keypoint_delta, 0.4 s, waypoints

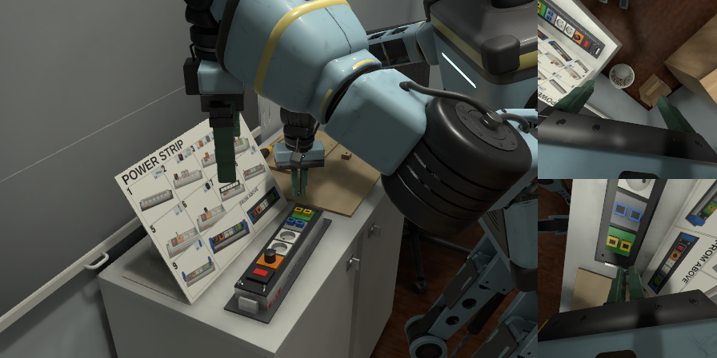R 56 657 1053, 0 100 1, -99 0 -10, 8. L -56 293 574, 0 100 0, 1 0 -100, 110. Base. Camera 753, -1 51 86, 100 2 0

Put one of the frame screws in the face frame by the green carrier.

R500514498491500499507500501 L500501501501499499500499499 B500500500
